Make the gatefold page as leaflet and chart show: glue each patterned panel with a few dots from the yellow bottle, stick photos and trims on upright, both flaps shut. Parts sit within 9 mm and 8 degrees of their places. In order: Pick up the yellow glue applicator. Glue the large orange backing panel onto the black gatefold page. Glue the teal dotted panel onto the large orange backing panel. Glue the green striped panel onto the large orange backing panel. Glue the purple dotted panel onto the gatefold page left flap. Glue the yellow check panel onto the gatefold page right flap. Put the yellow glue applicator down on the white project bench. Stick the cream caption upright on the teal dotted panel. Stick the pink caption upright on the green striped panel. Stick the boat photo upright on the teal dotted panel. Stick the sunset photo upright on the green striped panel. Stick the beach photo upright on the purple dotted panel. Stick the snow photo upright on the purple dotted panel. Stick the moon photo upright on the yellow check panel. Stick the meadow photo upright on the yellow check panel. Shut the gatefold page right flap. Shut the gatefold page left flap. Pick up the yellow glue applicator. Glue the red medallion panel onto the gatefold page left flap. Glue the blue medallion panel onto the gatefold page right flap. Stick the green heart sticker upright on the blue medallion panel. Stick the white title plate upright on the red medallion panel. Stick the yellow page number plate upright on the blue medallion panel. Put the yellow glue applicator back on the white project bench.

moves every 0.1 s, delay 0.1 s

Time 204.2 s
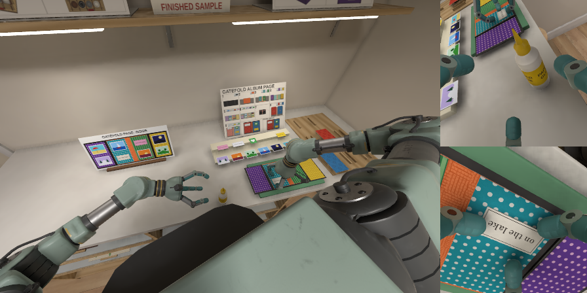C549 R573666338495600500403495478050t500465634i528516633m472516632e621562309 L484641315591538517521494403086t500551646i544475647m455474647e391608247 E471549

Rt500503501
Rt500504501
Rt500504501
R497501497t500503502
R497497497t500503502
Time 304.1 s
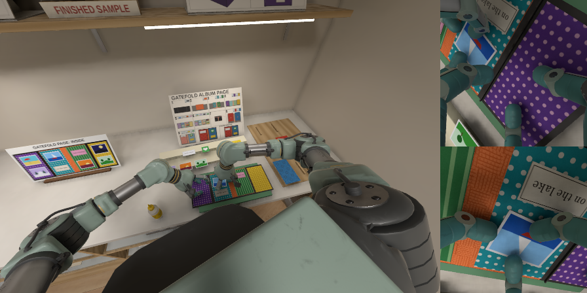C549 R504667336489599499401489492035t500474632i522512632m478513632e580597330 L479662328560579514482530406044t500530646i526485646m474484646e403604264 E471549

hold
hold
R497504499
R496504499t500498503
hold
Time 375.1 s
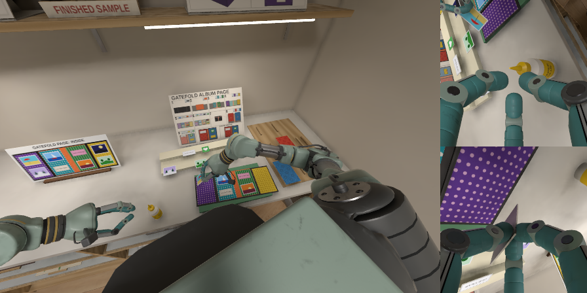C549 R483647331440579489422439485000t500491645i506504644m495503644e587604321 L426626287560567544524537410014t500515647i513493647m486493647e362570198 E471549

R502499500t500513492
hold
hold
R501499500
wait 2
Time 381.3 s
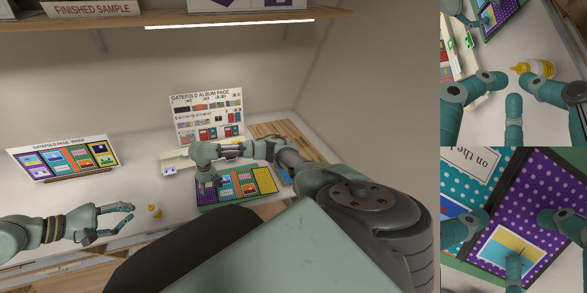C549 R488663329507599492402505479056t500464647i531518647m468518645e554602334 L426626287560567544524537410014t500515647i513493647m486493647e362571199 E471549

Rm479513503
Rm482512504
Rm484510504
Rm485509504
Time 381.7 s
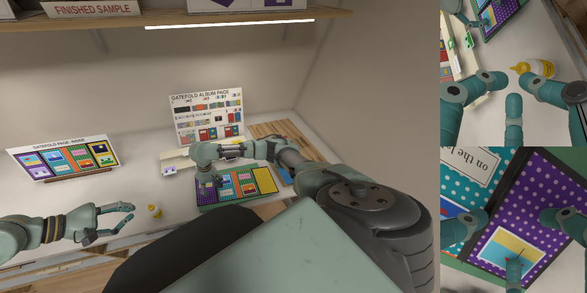C549 R488663328506600493402505479061t500464647i531518647m463522646e554602335 L425626288560567544524537410014t500515647i513493647m486493647e362571199 E471549

Rm487508504
Rm488508504
Rm489507503
R503507499m490507503
R503500499m491506503
R502493500499500498500t500504500i496497500m499501502
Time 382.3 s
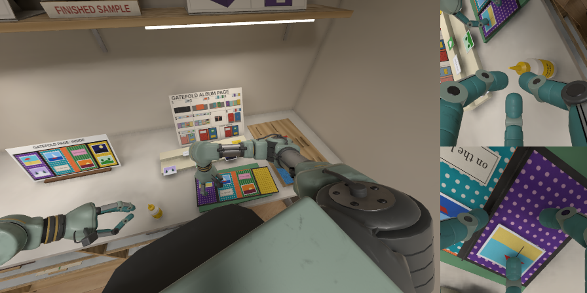C549 R488662328506600493402504479060t500464647i531518647m464521648e555602335 L425626288560567544525537410014t500515647i513493647m486493647e362571199 E471549

R496490505503500502500t500511500i490494500m512493499
R488491511508500507500t500511500m515491497
R483495515507500507500t500505500i495497500m515491497
R483499516504500504500t500503500i497498500
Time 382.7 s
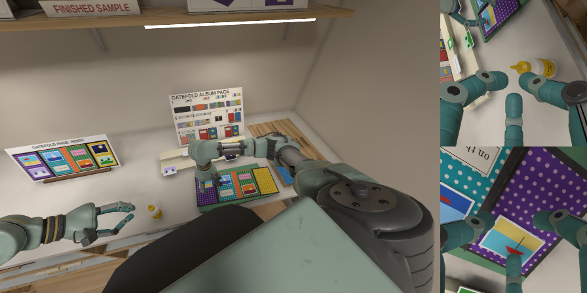C549 R485660331501600499402501479038t500474647i523513647m475515647e555601334 L426626287560567544524537410014t500515647i513493647m486493647e363570198 E471549

R488502512t500504499i495497498m505497498
R495503506t500501500i498499500m502499500
R499504501m501499500
R501504499
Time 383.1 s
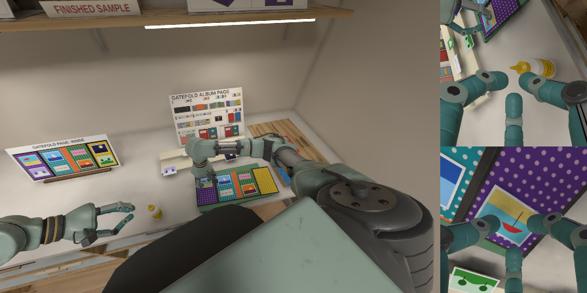C549 R481661335500600500402500479032t500476646i520511646m479513646e552602334 L426626287560567544525537410014t500515647i513493647m486493647e363570198 E471549

R501505499
R502505499
R501506499
R501505500e499507495
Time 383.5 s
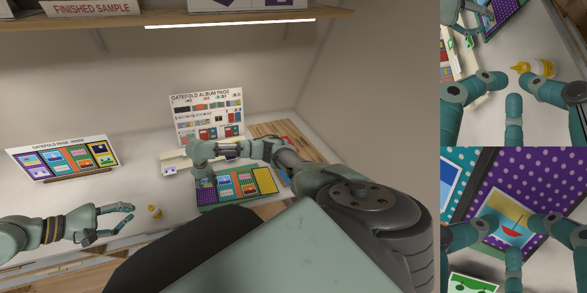C549 R481663334500600500402500479033t500475647i521512647m479512646e552603333 L426626287560567544524537410014t500515647i513493647m486493647e363570198 E471549

R501503500
Ri500501500
R502498500
R502491500
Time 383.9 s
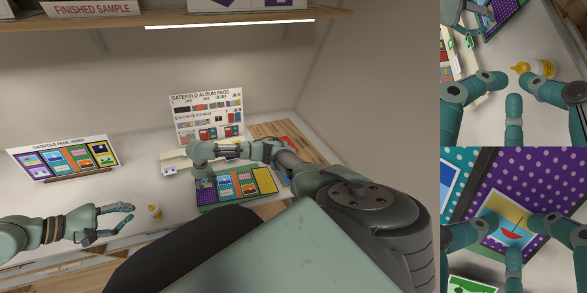C549 R481663335500600500402500479033t500475646i521512647m479512646e551604333 L426626287560567544525537410014t500515647i513493647m486493647e362570199 E471549

R501481500
R501473499
R501469499
R502471499
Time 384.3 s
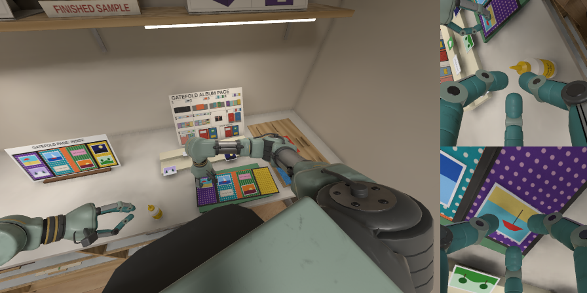C549 R481657334500600500402500479033t500475647i521512647m479512646e552599336 L426626287560567544524537410014t500515647i513493647m486493647e363570198 E471549

R501479499
hold
hold
hold
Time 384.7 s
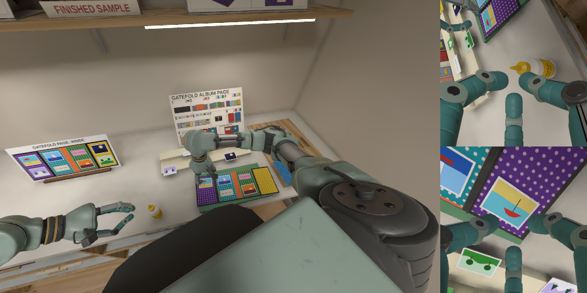C549 R481651334500600500402500479033t500475647i521512647m479512646e551596338 L426626287560567544525537410014t500515647i513493647m486493647e363570198 E471549

R496488502500499502500t500496500i504502500m496502500
R488479506499499505500t500492500i508504500m493504500
R471478513497498512500i507504500e491502499
R456488520494497519500e486517491
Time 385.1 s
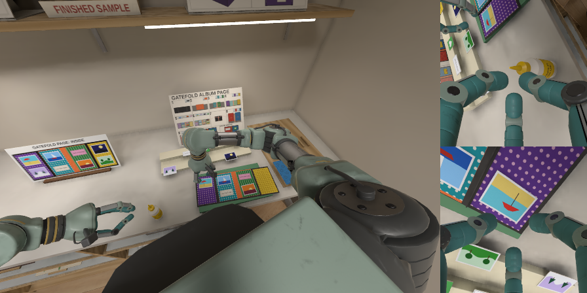C549 R478646336496600499402496478043t500470647i525514647m475514646e550594339 L426626287560567544524537410014t500515647i513493647m486493647e363570198 E471549

R445499525493497524500
R442506527494497525500
R446513525495497523500
R454518521497497520500
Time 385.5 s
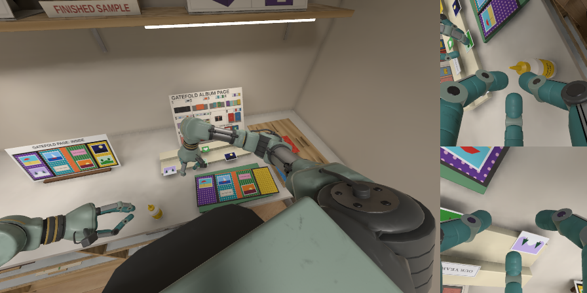C549 R457646344469595490408468476049t500467647i528516647m472516647e542603333 L426626287560567544525537410014t500515647i513493647m486493647e363570198 E471549

R469523514498498514500
R483524507
R494517502
hold
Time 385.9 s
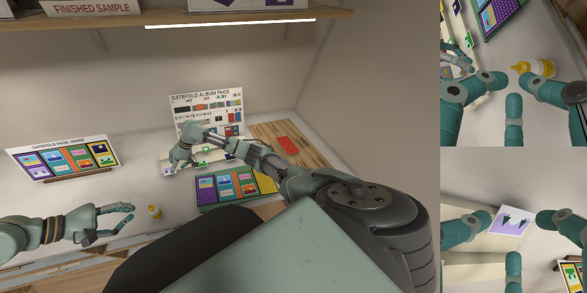C549 R446655349456589486415453475049t500467647i528516647m472516647e537609328 L426626287560567544525537410014t500515647i513493647m486493647e363570198 E471549

hold
hold
R495507499500500501500
R489514497
